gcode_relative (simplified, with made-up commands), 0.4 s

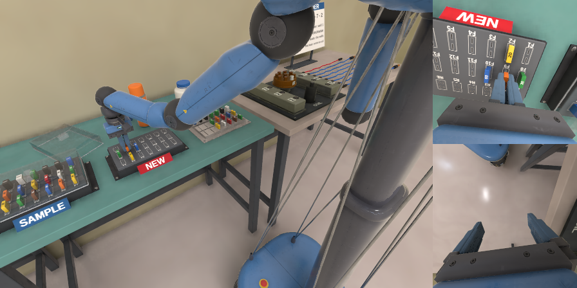R 211 -555 48, 0 0 -100, 97 24 0, 94. L 606 487 75, 0 0 -100, 0 100 0, 8. Base. Camera -234 568 614, 68 -42 -60, -56 -82 -6

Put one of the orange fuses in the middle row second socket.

T2 G91 G1 X-0.3 Y-0.4 Z-0.4 A0.0 B0.0 C0.0 S0.0
